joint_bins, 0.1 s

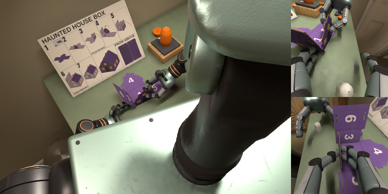R joints 22 0 57 53 -89 -15, 500 -52 58, -9 80 -59, 99 14 3, 0, tips 0 -6 144, 12 6 146, -12 7 146. L joints -7 -2 85 63 -69 7, 426 30 47, 26 -84 -47, -92 -36 14, 118, tips 0 68 145, 12 -68 146, -12 -67 147. Torso joints 883. Base. Camera -7 77 931, 49 -11 -86, -30 -95 -4

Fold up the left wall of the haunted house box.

128 128 128 128 128 128 0 128 128 128 128 128 128 128 128 128 128 126 127 126 128 128 238 128 128 128 128 128 128 128 128 128 128 128 128 128
